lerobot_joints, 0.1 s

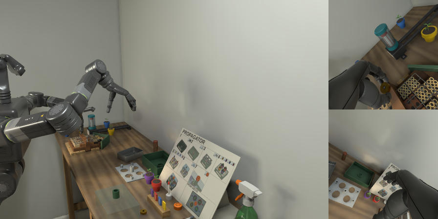R joints 108 34 -70 91 -105 96 -132, 525 -140 383, 0 0 -100, 100 9 0, 96, tips 15 -12 123, 21 106 124, 4 106 125, -13 107 122, -28 104 102. L joints 46 86 -54 121 52 -105 124, 324 501 88, 0 0 -100, 3 -100 0, 23, tips 15 -25 125, 24 -62 126, 7 -64 126, -10 -40 66, -21 -39 59. Torso joints 311. Base. Camera 364 -1448 713, 27 93 -25, 96 -28 -1
{"right_j1.pos": 108.2, "right_j2.pos": 34.2, "right_j3.pos": -69.6, "right_j4.pos": 90.7, "right_j5.pos": -104.8, "right_j6.pos": 95.8, "right_j7.pos": -131.9, "right_grip.pos": 100, "right_thumb_x.pos": 15.0, "right_thumb_y.pos": -12.1, "right_thumb_z.pos": 123.1, "right_index_x.pos": 21.1, "right_index_y.pos": 105.7, "right_index_z.pos": 124.2, "right_middle_x.pos": 4.0, "right_middle_y.pos": 106.3, "right_middle_z.pos": 125.3, "right_ring_x.pos": -12.5, "right_ring_y.pos": 106.7, "right_ring_z.pos": 121.6, "right_little_x.pos": -28.1, "right_little_y.pos": 104.4, "right_little_z.pos": 102.2, "left_j1.pos": 45.9, "left_j2.pos": 86.2, "left_j3.pos": -54.1, "left_j4.pos": 121.4, "left_j5.pos": 52.2, "left_j6.pos": -105.0, "left_j7.pos": 124.2, "left_grip.pos": 24, "left_thumb_x.pos": 15.1, "left_thumb_y.pos": -25.1, "left_thumb_z.pos": 124.7, "left_index_x.pos": 24.0, "left_index_y.pos": -62.2, "left_index_z.pos": 125.8, "left_middle_x.pos": 6.6, "left_middle_y.pos": -64.3, "left_middle_z.pos": 125.8, "left_ring_x.pos": -9.8, "left_ring_y.pos": -40.2, "left_ring_z.pos": 65.8, "left_little_x.pos": -21.0, "left_little_y.pos": -39.5, "left_little_z.pos": 59.3, "t1.pos": 311.0, "forward.pos": 0.0, "left.pos": 0.0, "turn_left.pos": 0.0}

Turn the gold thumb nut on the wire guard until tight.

{"right_j1.pos": 108.1, "right_j2.pos": 34.3, "right_j3.pos": -69.6, "right_j4.pos": 90.7, "right_j5.pos": -104.8, "right_j6.pos": 95.8, "right_j7.pos": -131.9, "right_grip.pos": 100, "right_thumb_x.pos": 14.9, "right_thumb_y.pos": -12.0, "right_thumb_z.pos": 123.1, "right_index_x.pos": 21.1, "right_index_y.pos": 105.6, "right_index_z.pos": 124.3, "right_middle_x.pos": 3.9, "right_middle_y.pos": 106.3, "right_middle_z.pos": 125.3, "right_ring_x.pos": -12.6, "right_ring_y.pos": 106.7, "right_ring_z.pos": 121.6, "right_little_x.pos": -28.2, "right_little_y.pos": 104.3, "right_little_z.pos": 102.2, "left_j1.pos": 45.9, "left_j2.pos": 86.1, "left_j3.pos": -54.2, "left_j4.pos": 121.4, "left_j5.pos": 52.3, "left_j6.pos": -105.0, "left_j7.pos": 124.1, "left_grip.pos": 20, "left_thumb_x.pos": 15.2, "left_thumb_y.pos": -27.1, "left_thumb_z.pos": 124.2, "left_index_x.pos": 23.9, "left_index_y.pos": -57.8, "left_index_z.pos": 125.8, "left_middle_x.pos": 6.5, "left_middle_y.pos": -62.9, "left_middle_z.pos": 124.8, "left_ring_x.pos": -9.8, "left_ring_y.pos": -40.1, "left_ring_z.pos": 65.8, "left_little_x.pos": -21.2, "left_little_y.pos": -39.5, "left_little_z.pos": 59.3, "t1.pos": 311.0, "forward.pos": -0.1, "left.pos": 0.0, "turn_left.pos": 0.0}
